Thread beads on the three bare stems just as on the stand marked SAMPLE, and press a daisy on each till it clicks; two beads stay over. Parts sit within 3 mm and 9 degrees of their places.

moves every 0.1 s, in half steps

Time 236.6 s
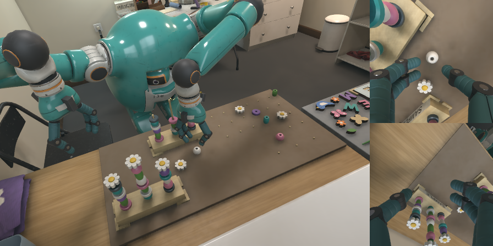C540 R422591350500600500540501591060t500461645i512538647m488538646e356555380 L494627375500600500585500447033t500525646i512476646m488476647e541550429

L507522502500494500500
hold
hold
L500524500
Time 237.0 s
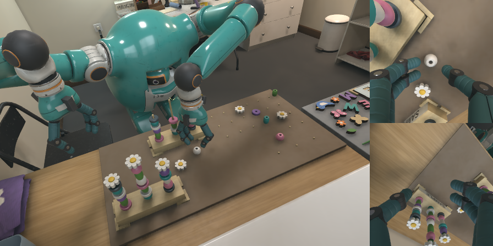C540 R422591350500600500540501591060t500461645i512538647m488538646e356554380 L494629375500600500586500448033t500525646i512476646m488476647e542551429

L500548500t500495500i500504500m500504500
L500548500t500494500i500510500m500510500
L500532500t500494500m500505500
L500518500t500494500i500505500m500505500
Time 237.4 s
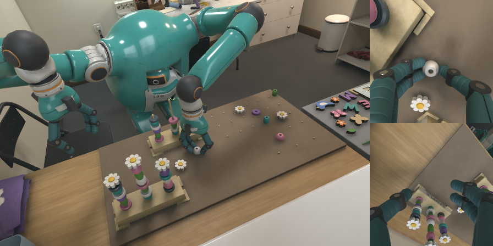C540 R422591350500600500540501591060t500461645i512538647m488538646e356554380 L494638375500600500586500448021t500520646i512483647m488482647e542556428

Lt500498499i500500499
Lt500495498i500502499m500504499
Lm500505498
L500498500i500503499
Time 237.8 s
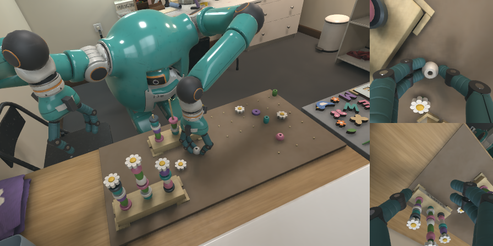C540 R422591350500600500540501591060t500461645i512538647m488538646e356554380 L494638375500600500586500448019t500519645i512483646m488482647e542557428

L500482500500504500500
L500462500500510500500i500502500m500504499
L498432501500514500500
L497408503500514500500
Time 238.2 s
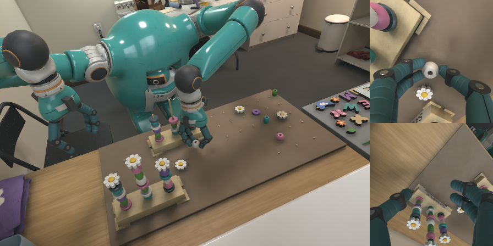C540 R422591350500600500540500591060t500461645i512538647m488538646e356554380 L494627375500600500581500442019t500519645i512483647m488482647e542553429

L494392506500516500500
L489390510500518500500
L484392516500516500500
L478396522500516500500
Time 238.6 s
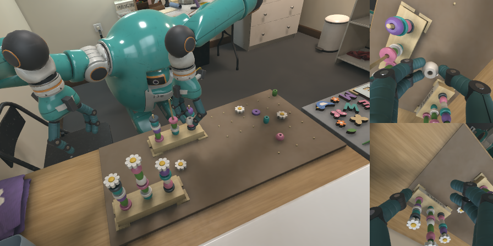C540 R422591350500600500540500591060t500461645i512538647m488538646e356554380 L491604378500600499574500432019t500519645i512483647m488482647e541542433

L468400530502516499500i500503499
L458410539502516499500
L449434549500516500500m500505499e476456516
L446458552500516500500t500495499
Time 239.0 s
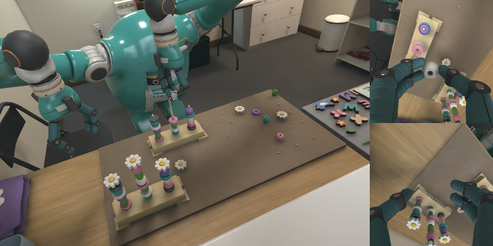C540 R422591350500600500540500591060t500461645i512538647m488538646e356554380 L482586387500600499565500424019t500519645i512483647m488482647e537532437

L455486542500514500500
L471506528502512499500m500505498e496504495
L485508513e499510492
hold
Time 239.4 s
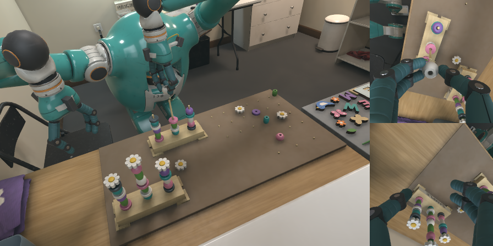C540 R422591350500600500540501591060t500461645i512538647m488538646e356554380 L476586392500600500559500419019t500519646i512483647m488482647e535531437

hold
hold
L503516501t500496499m500504499
L506528504
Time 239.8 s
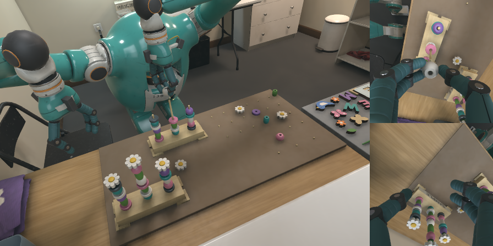C540 R422591350500600500540501591060t500461645i512538647m488538646e356554380 L476588392500600500559500419019t500519646i512483647m488482647e536531437

L503528503i500502499
L501524502
L500524500
L500530500
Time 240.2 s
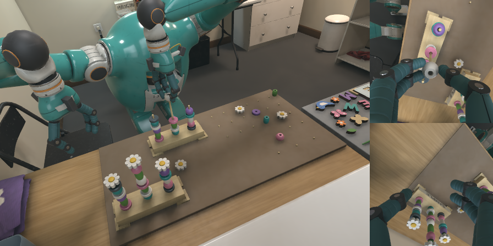C540 R422591350500600500540501591060t500461645i512538647m488538646e356554380 L477594392500600500559500420019t500519646i512483646m488482647e537534436

L500558500
L500584500
L500578500
L500556500t500497499i500501500m500503499
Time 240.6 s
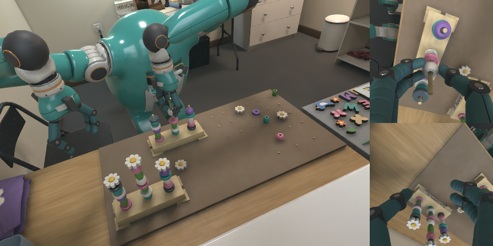C540 R422591350500600500540500591060t500461645i512538647m488538646e356554380 L477609392501600500559500420019t500519646i512483646m488482647e538540433

L500534500t500499500m500501500
L501518502t500501500i500499500m500499500
Lt500502500i500498500m500498500
L500502500t500503500i500496500m500496500
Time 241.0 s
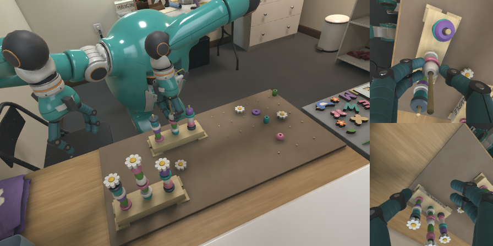C540 R422591350500600500540501591060t500461645i512538647m488538646e356554380 L477613393500600500559500420023t500521646i512482646m488480647e539542432

Lt500504500i500496500
hold
L500496500
L500484500t500500499
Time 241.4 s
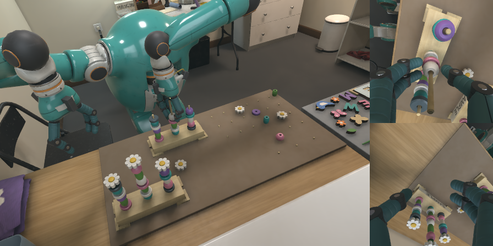C540 R422591350500600500540501591060t500461645i512538647m488538646e356554380 L477613393500600500559500420029t500524646i512479646m488478647e539542432

L502468499
L508456504
L518454509t500499500m500501500
L544466523
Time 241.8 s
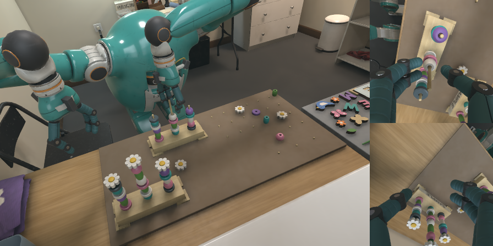C540 R422591350500600500540500591060t500461645i512538647m488538646e356554380 L480603394500600500559500419028t500523645i512478646m488478647e540538434

L571484536
L588496544e578494558
L594504547e581498566
L594508549
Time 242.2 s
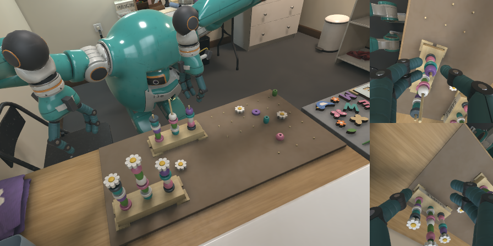C540 R422591350500600500540500591060t500461645i512538647m488538646e356555380 L496603402500600500559500420027t500523646i512478646m488478647e556537446

L594512549
L594516549
L594516549
L594518549
